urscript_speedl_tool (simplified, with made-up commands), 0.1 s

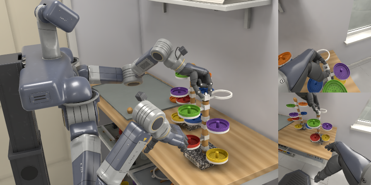R 41 559 908, -27 87 41, 90 9 42, 96, tips 15 -12 123, 21 106 124, 4 106 125, -13 107 122, -28 104 102. L 221 481 1142, 24 88 -41, -90 4 -44, 11, tips 16 -28 124, 15 -63 126, 7 -45 63, -10 -43 56, -22 -42 51. Base. Camera 1631, -3 37 93, 100 7 0

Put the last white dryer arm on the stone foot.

right: speedl(in_tool([0.000, 0.000, 0.000, 0.00, 0.00, 0.00]), a=5)
right: rq_move(0)
right: set_thumb([0.000, 0.000, 0.000])
right: set_index([0.000, 0.000, 0.000])
right: set_middle([0.000, 0.000, 0.000])
right: set_ring([0.000, 0.000, 0.000])
right: set_little([0.000, 0.000, 0.000])
left: speedl(in_tool([0.000, 0.001, 0.008, 0.00, 0.00, 0.00]), a=5)
left: rq_move(255)
left: set_thumb([-0.012, 0.004, -0.002])
left: set_index([0.000, 0.000, 0.000])
left: set_middle([0.000, 0.000, 0.000])
left: set_ring([0.000, 0.000, 0.000])
left: set_little([0.000, 0.000, 0.000])
set_base([0.000, 0.000, 0.00])
